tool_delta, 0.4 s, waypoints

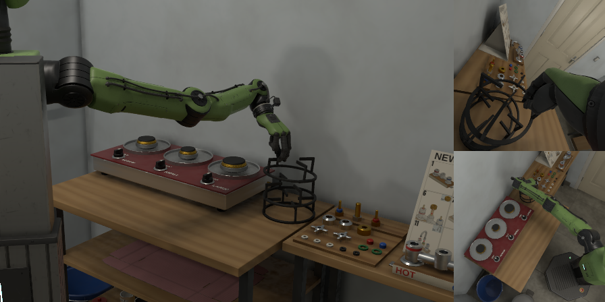R 176 565 1743, 7 99 -12, 50 -14 -85, 0, tips 16 41 124, 24 56 125, 6 54 125, -10 42 56. Base. Camera 1559, 1 30 95, 100 -2 0

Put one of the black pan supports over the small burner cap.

R498474457501500485500t509552458i494471483m497472480r500499501 B500500500
